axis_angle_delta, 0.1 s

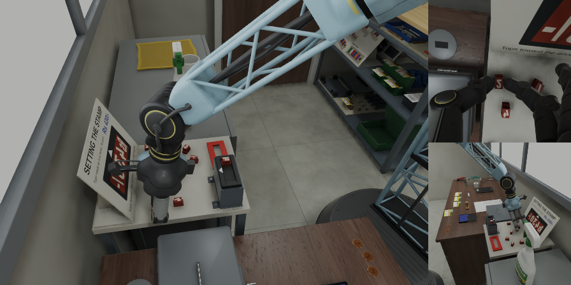R 892 -168 27, 21 -9 -97, -22 -97 4, 13, tips 0 -20 175, 30 96 176, 0 16 178, -30 94 176. Camera 931 253 598, -30 -67 -68, -91 41 -1

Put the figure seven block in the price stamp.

position: 0.0 0.0 0.0; gripper: 2.4; thumb: 0.0 -0.6 0.0; index: 0.0 1.3 -0.7; middle: 0.0 0.7 0.0; ring: 0.0 1.4 -0.7
